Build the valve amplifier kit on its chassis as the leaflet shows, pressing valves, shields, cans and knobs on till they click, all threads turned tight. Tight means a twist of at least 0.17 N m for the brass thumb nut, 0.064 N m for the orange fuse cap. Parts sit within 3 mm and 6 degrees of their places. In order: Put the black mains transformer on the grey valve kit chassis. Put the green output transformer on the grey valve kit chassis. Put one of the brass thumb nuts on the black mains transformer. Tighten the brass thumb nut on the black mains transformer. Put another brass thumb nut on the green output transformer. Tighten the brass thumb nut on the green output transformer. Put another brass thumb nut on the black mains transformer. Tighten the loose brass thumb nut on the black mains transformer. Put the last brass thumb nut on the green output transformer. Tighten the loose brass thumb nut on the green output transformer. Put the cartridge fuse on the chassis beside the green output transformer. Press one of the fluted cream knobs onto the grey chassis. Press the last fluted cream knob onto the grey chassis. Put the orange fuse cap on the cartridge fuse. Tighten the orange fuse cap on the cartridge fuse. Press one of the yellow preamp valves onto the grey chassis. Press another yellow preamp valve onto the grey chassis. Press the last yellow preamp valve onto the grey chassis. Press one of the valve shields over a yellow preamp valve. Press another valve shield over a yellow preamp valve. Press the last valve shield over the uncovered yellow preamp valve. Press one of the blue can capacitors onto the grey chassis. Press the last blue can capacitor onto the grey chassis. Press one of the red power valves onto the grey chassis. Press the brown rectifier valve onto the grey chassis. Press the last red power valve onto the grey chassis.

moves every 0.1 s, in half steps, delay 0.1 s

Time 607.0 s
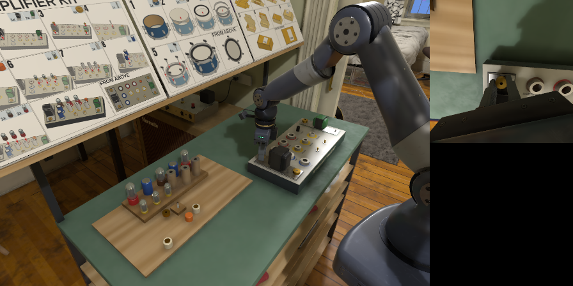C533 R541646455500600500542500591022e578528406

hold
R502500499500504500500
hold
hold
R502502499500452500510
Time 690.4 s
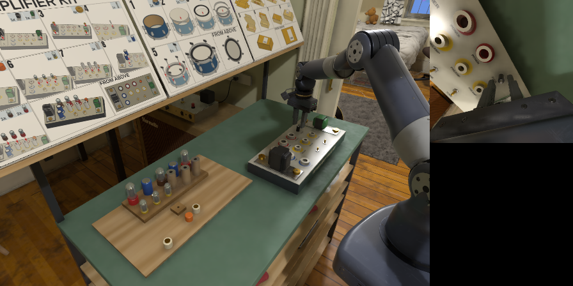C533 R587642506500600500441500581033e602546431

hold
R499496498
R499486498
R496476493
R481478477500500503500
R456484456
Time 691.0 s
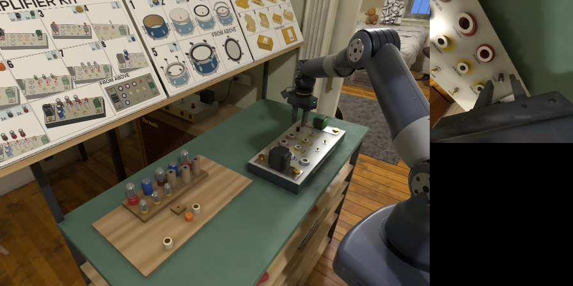C533 R586639505500600500441500581037e601543429

R429486434498500501500
R411486415497500503500
R404490403
R404492403498500504500
R400494401
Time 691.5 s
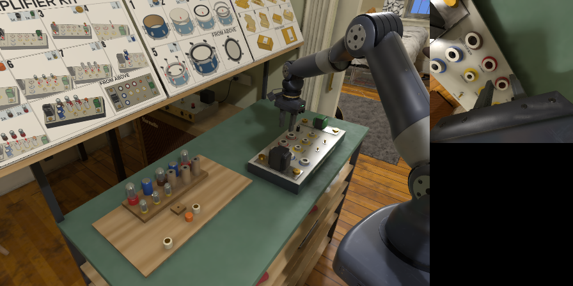C533 R567636487498600498441500581037e593534420

R402496402498502501500
R401500400498502501500
R405504402
R405506402
R405510402
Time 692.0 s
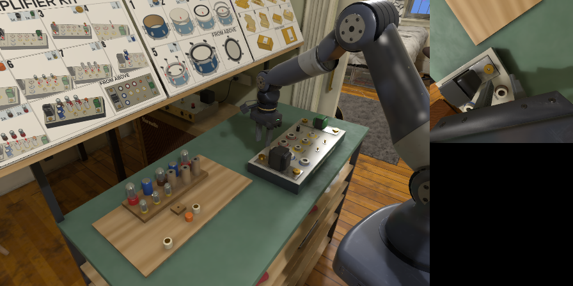C533 R537636458496600498442500581037e578527404

R405514402
R407518401
R408520402500502500500
R408524402502502499500
R411526405502500499500
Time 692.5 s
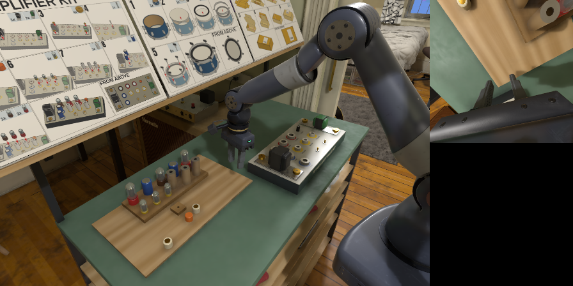C533 R514640434496600498442500582037e567528395

R411528402502500499500
R415530407502500499500
R423530413502500499500
R437524430502500499500
R457516452502500499500
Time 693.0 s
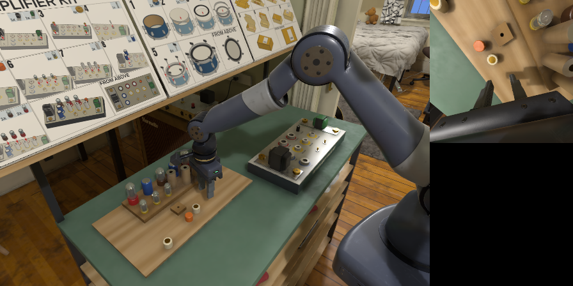C533 R488649407499600500443500582037e549539381

R481508477
hold
R503498500
hold
hold
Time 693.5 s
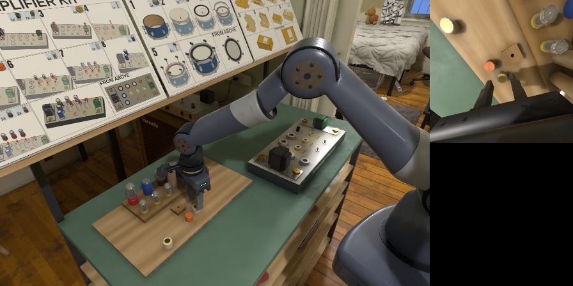C533 R484651403500600500443500582037e547541380

hold
R504498502
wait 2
R503500500
R503508500
R501518502
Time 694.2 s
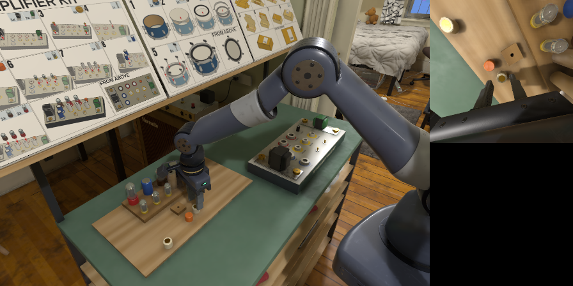C533 R484651403500600500443500582037e547541380

R501526502
R501528502
R503518500
hold
R502498499
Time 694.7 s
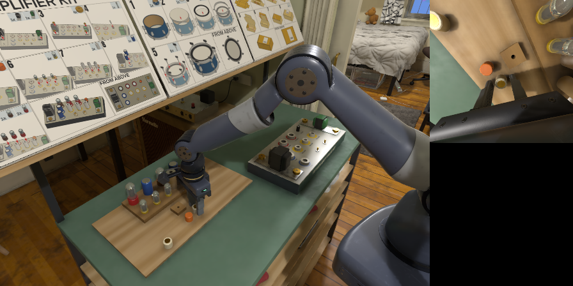C533 R484658403500600500443500582037e545544381

hold
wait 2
R503498500500502500475
hold
R503498500500500500500
hold
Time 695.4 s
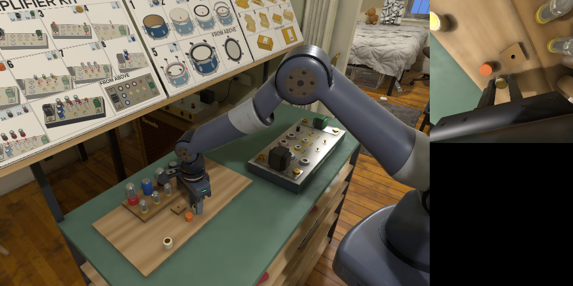C533 R484658403500600500443500582024e545544381

hold
hold
R502492499
R502484499
R502476499
R503472500
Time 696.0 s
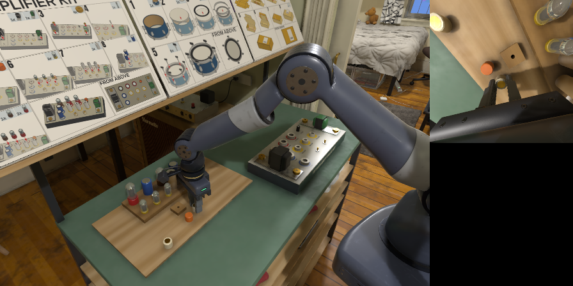C533 R484655403500600500443500582023e545543380

R503478500
R503488500
hold
hold
hold
R506474501
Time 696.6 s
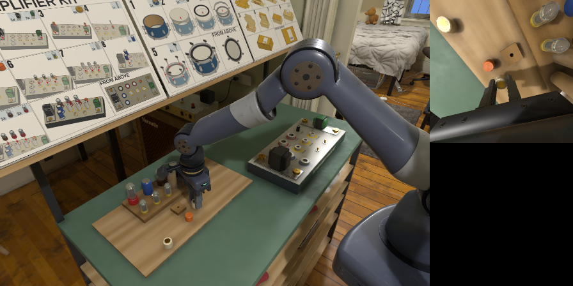C533 R484652403500600500443500582023e546541380

R514450507
R535426520
R559418534
R582422549
R597440557500500497500
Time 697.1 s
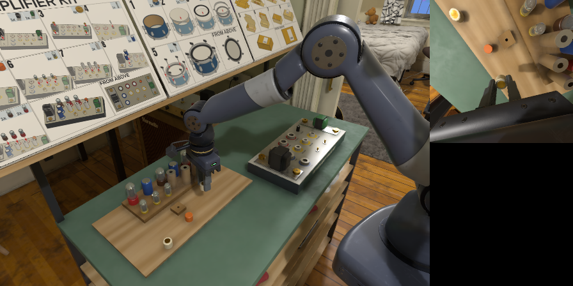C533 R493636409499600500443500582023e555531380

R608454564
R611464564
R612470566
R613476567
R612482568
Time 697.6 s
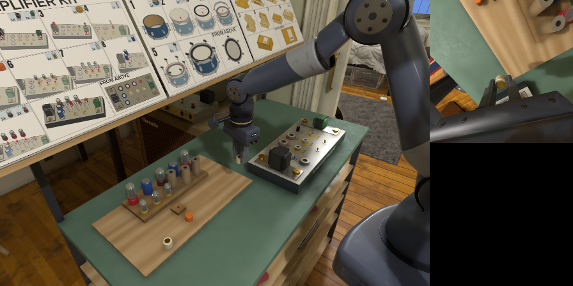C533 R521626426500600500443500582023e574518384

R613484570500502497500
R614486569
R614488569502500499500
R613492570
R611494571
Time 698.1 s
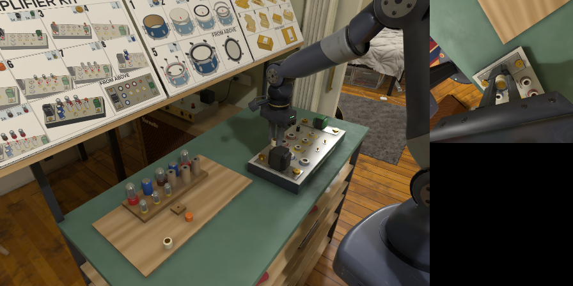C533 R552622444501600500444500583023e590513389

R611498571
R611500571500500500500
R610506572
R613510573500500500500
R610522570
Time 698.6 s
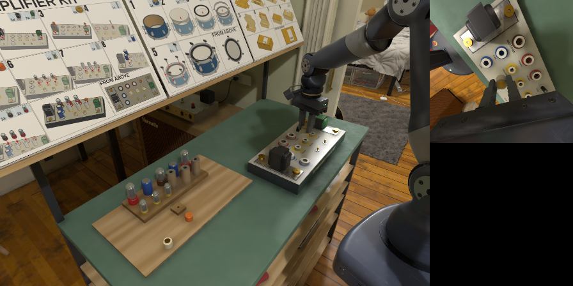C533 R582622464501600500444500583023e602514397

R603532568500500500500
R592550561
R576564551
R547566531500500500500
R522556513
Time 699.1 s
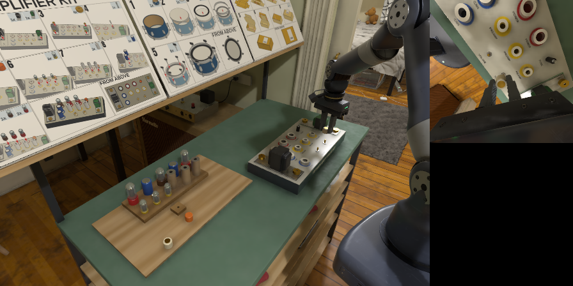C533 R606635479500600499444501583023e611523412

R505536503
R500514500
R500502500
hold
hold
hold
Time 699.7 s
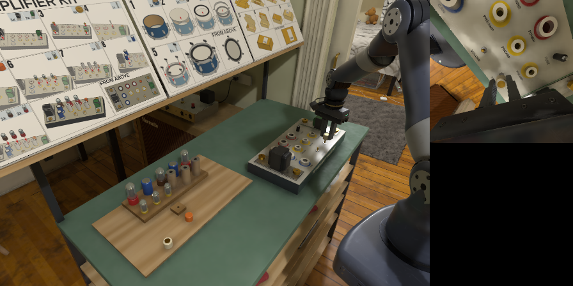C533 R608641481500600499444501583023e613527417

hold
R500500497
R499500496
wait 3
R500500500
R498502501
R498506501
R500508500
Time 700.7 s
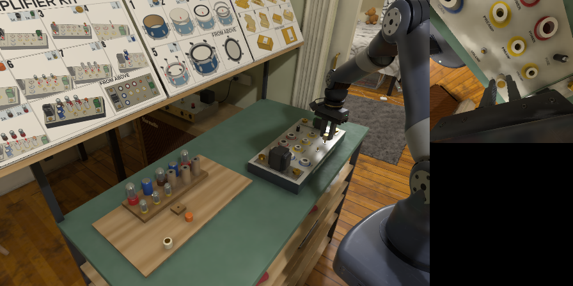C533 R607642481500600499444501583023e612528418

R502510499
R502510499
R502510499
R500510500
R500510500
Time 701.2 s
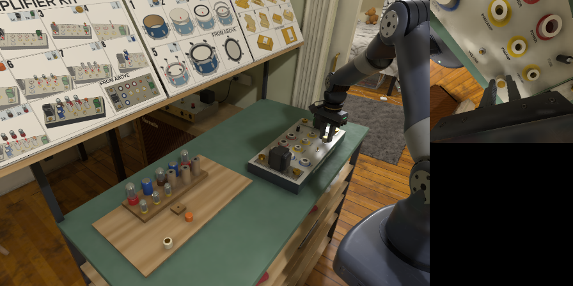C533 R607645481500600499444501583023e612529419

R500510500
R502512499
R502516499
R502522499
R500498500
